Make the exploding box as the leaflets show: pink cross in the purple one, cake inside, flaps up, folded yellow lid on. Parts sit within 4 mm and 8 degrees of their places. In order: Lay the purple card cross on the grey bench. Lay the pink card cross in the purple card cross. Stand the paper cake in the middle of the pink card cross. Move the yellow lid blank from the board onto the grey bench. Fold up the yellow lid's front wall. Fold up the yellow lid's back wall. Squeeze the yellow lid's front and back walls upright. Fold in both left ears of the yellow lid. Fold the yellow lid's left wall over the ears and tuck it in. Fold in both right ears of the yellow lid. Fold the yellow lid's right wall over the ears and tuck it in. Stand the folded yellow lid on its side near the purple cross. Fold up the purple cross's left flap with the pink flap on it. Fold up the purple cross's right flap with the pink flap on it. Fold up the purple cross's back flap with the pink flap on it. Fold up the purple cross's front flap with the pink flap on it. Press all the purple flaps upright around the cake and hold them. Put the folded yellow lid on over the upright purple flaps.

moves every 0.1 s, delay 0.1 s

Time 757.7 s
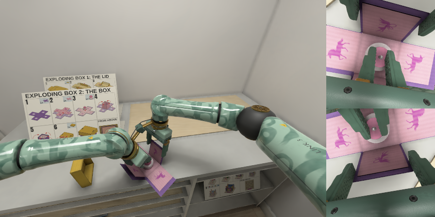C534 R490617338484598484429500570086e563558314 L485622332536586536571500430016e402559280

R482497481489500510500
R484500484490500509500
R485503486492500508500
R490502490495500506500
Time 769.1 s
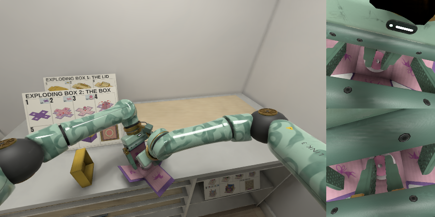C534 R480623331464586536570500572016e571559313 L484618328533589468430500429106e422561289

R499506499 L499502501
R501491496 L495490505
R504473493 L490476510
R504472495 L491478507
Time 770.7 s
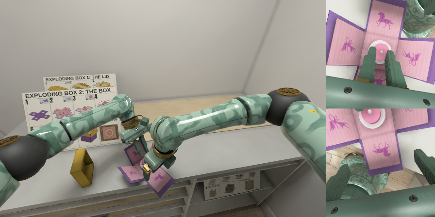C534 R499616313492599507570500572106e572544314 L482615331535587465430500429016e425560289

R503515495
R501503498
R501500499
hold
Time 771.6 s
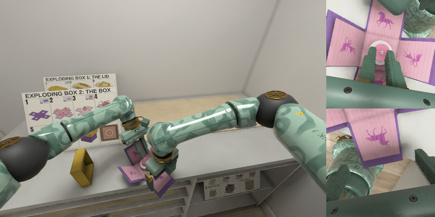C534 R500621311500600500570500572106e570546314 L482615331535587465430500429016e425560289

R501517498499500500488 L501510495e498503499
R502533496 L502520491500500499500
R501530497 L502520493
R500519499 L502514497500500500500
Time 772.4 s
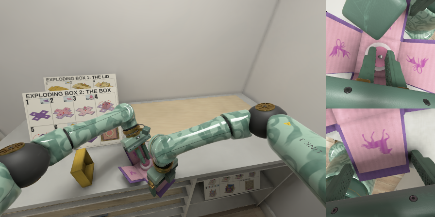C534 R500634311500600500570500571094e569555314 L483622329536587465430501429016e424564288

hold
R500502500499500500488
hold
hold
hold
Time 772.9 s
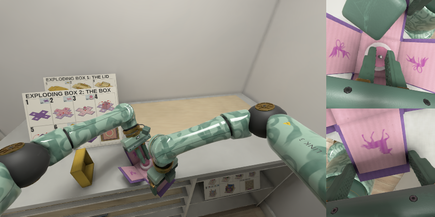C534 R501634311501600500570499572086e568554314 L483622329536587465430500429016e424564288

R500501499498500500494
R499496499495500497500
R499490500492500494500
R497485501494500496500
R495481503499500500500
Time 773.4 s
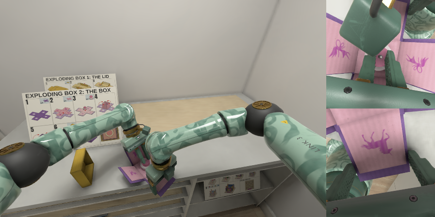C534 R501632311507600494570499572086e565553314 L483622329536586465430500429016e424564288

R492479506504500505500
R489478509508500509500
R487479512509500511500
R485482514508500510500
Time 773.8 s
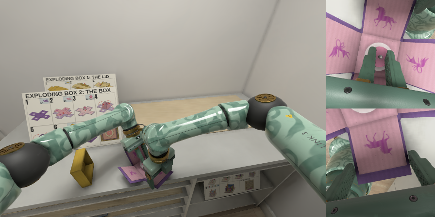C534 R497623314501600500569499572087e567547314 L483622329536587465430500429016e424564288

R483485516509500510500
R482488517510501510500
R481492518510501511500
R480495519510500511500
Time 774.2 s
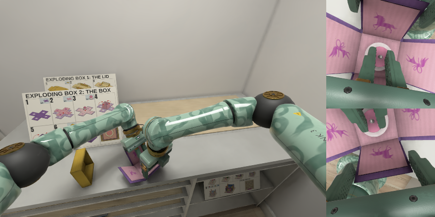C534 R490617320487598513569500572087e568547314 L483622329536587465430500429016e424564288

R480498519510500511500
R482501518510500511500
R484504515509500510500
R487505512507500507500
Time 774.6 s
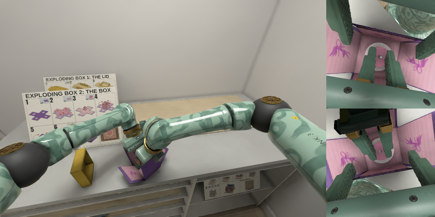C534 R482617328472592527570500572086e569552314 L483622329536586465430500429016e424564288

R492504507504500504500
hold
hold
L502506497
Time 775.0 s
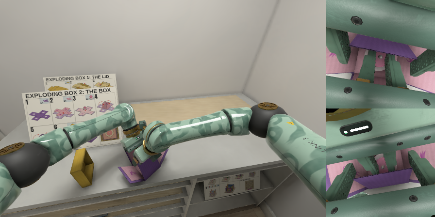C534 R479618331468589531570500572086e569554314 L483622329536586465430500429016e424564288

hold
R500500499500500500520
hold
hold
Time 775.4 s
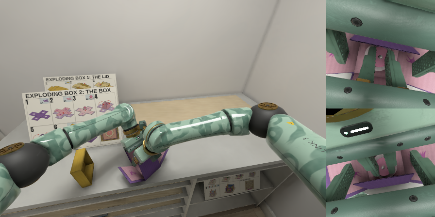C534 R479618331467589531570500572106e569554314 L483622329536587465430501429016e424564288

hold
R502498499 L502504498
R506485495 L501499498
R510473491 L500493499
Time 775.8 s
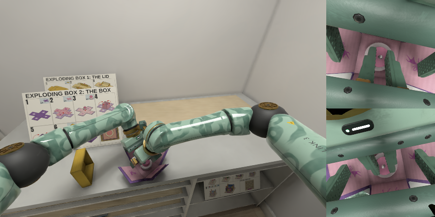C534 R481616329467589531570500572106e570552313 L484622329536587465430500429016e424564288

R508479493 L499492500
hold
hold
R500500500
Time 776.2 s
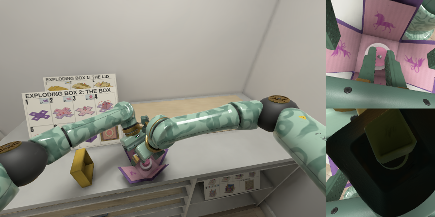C534 R482610328467589531570500572106e572549313 L483620329536587465430500429016e424563288

R502499498501497499504 L500499500
R507495493508483497500
R512492488516468494500
R515492486520462492500
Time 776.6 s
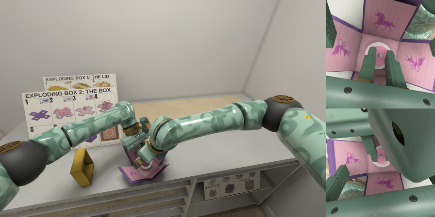C534 R485609325464587534549487586110e577548312 L483620329536586465430500429016e424563288

R516494486521461492500e526496493
R517497486522462491500e527497492
R518498486523463491500e526498491
R518500486525464490500
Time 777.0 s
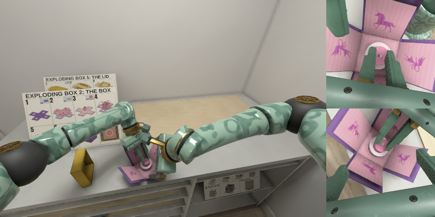C534 R492607320455581537497457590110e586548310 L483620329536586465430500429016e424563288

R517502487526465490500
R517504487527465489500
R517506488527467489500
R513507491525470491500
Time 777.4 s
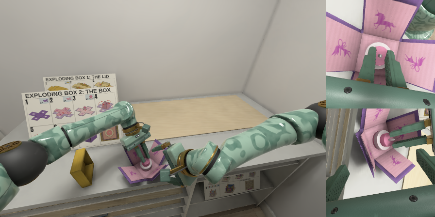C534 R501608314444571542444430544110e600548304 L483620329536586465430500429016e424563288

R509508494525472492500
R507511497529469491500e514502491
R506514498533467490500e512503492
R504515499537467490500e510509492
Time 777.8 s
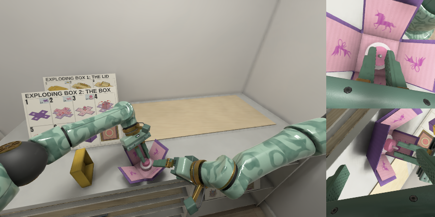C534 R504612312434562542428432489110e605549300 L483620329536586465430500429016e424563288

R502515500539468490500e510517490
R500515502541470490500e509522489
R498515503541472490500e506521492
R497515504534479492500e500518496
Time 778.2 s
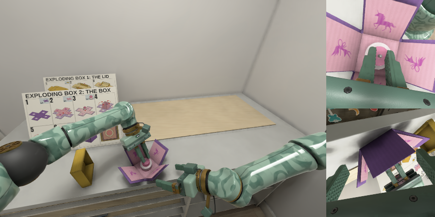C534 R504621313421546541445478419110e609558296 L483620329536586465430500429016e424563288

R496514504524486495500e496514500
R496511503513493498500
R497508502504498500500
hold
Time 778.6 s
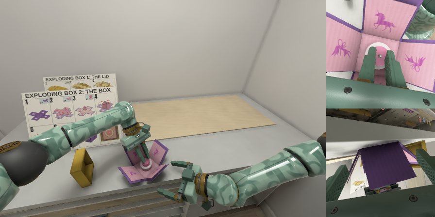C534 R502626314418540541456500410110e608563296 L483620329536586465430500429016e424563288

R500501500
R500500500
hold
R498501501
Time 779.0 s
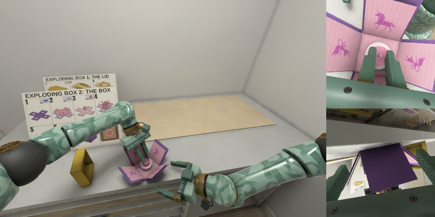C534 R502626315418540541456500410110e607563296 L483620329536586465430500429016e424563288

R490507509500498500500 L501501499
R481512517500497500500 L501504499
R478509519 L501508499
R480504517 L502509498
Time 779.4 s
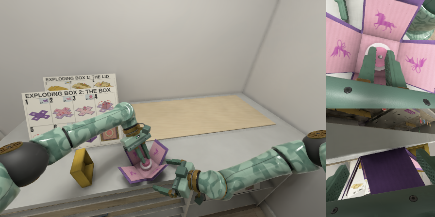C534 R496630320417540538458500409110e603566298 L483621329536586465430500429016e424564288

R484499506502504498500 L502506498
R488498495504508496500
R491499493505509495500
R492499495504508496500
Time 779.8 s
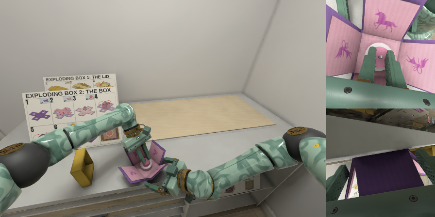C534 R489630321423541548450506414110e592567304 L484622329536587465430500429016e424564288

R492498495504508497500
R492498496504510497500
R492499499503513499500
R493500504502515502500e482522497
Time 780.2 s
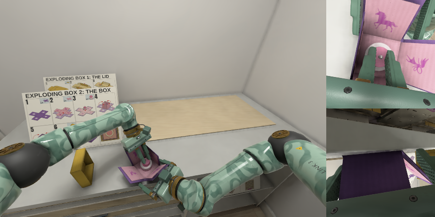C534 R486629320433541562437513423110e585574305 L484622329536587465430500429016e424564288

R497501509497510506500
R499501501500501500500 L499500501
hold
R500500500500500500500
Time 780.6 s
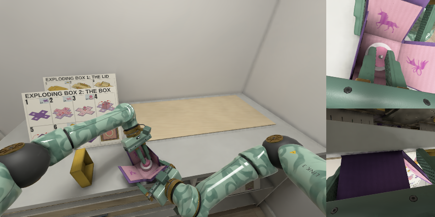C534 R485629320435541564435512425110e584575304 L484622329536586465430500429016e424564288

hold
hold
R501498501498506502500 L501504499500503500500
R503497502495511505500 L501507498500506500500
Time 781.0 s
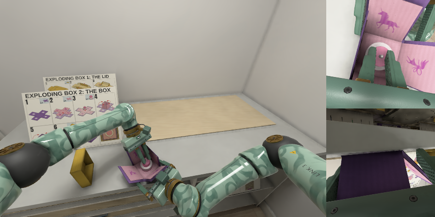C534 R486629320436541565432510427110e584577304 L484622329536586464429500430016e425564288

R502499506495508507500
R500501512498503507500 L501507498
R495501514501501506500 L501507498500501501500
R490499513503500505500
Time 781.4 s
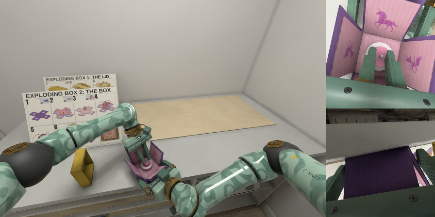C534 R485629325437537569426500433110e584580303 L484622329534587463426500433016e427564289

R488497513505499505500
R488495514507500505500
R488494513506500505500
R488494513505500505500
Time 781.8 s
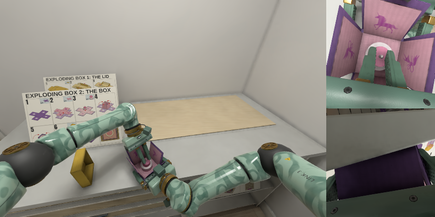C534 R480627331435526571426500432110e581582303 L484622329534587463426500433016e427564289

R489494513505500505500
R490494511505500504500e490501502 L501507498500500500500
R494497507
hold
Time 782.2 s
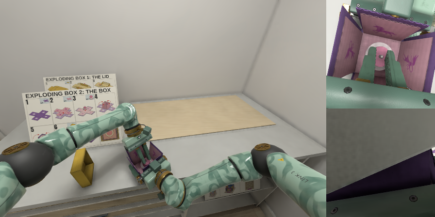C534 R476625335434518573426501432110e577583303 L484622329534587463426500433016e426564289

R500500501
R500500501500499500490
R500500501500499500490
R500500501500500500490
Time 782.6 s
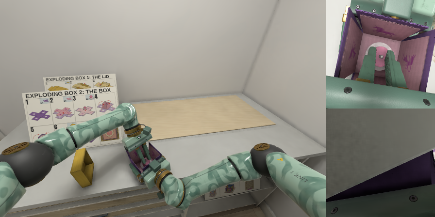C534 R476625335433517572427501432100e577583303 L484622329534587463426500433016e426564289

R500500501500500500490
R499500500500500500503
hold
hold
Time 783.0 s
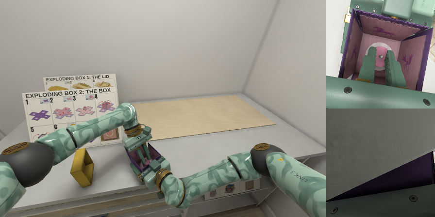C534 R476625335433517573426501432094e577583303 L484622329534587463426500433016e426564289

hold
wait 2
L500491500
L497475502500500501500
L492466508504499503500
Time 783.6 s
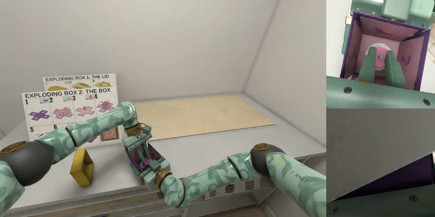C534 R476625335433517573426501432094e577583303 L484619329533587463426500433016e426564288

L486469513507500506524
L476480525509500509500
L467492536511500511500
L464504539512500511500
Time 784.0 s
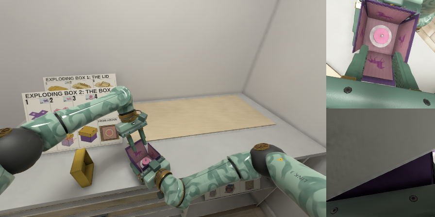C534 R476625335433517573426501432094e577583303 L475608338524593474427500432040e424555290

L467513534512500511500
L482521518508500508500e505504501
L499523502503500502500e501508499
L511514489497501496500
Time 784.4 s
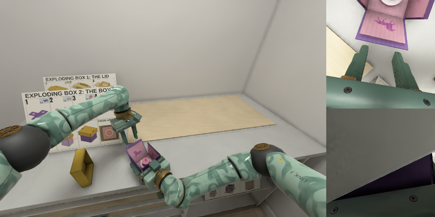C534 R476625335433517573426501432094e577583303 L465616349512598486426500432040e428555291

L517502480491500491500
L519495478488500489500
L517493482488500489500
L510495489492500493500
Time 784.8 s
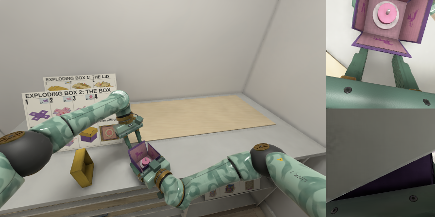C534 R476625335433517573426501432094e577583303 L472615342525593474426500433040e428557290

L503498496
hold
hold
hold
hold
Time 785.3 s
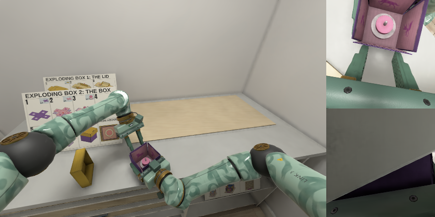C534 R476625335433517573426501432094e577583303 L473615340528591469426500432040e429558290

L501500499
hold
hold
L500500499
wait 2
L501499498
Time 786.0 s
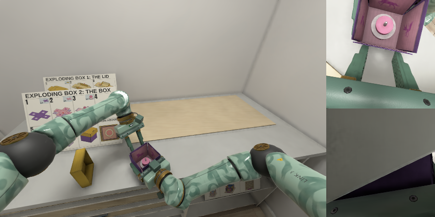C534 R476625335433517573426501432094e577583303 L473615340528591469426500432040e429558290

L502499497
hold
hold
R500500500500500500490
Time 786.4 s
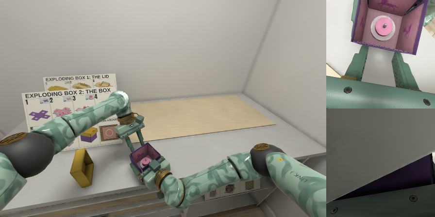C534 R476625335433517573426501432094e577583303 L474615339528591469426500433040e428558290

R500500500500500500490
R500500500500500500493
L501500499
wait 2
R500500500499500500510
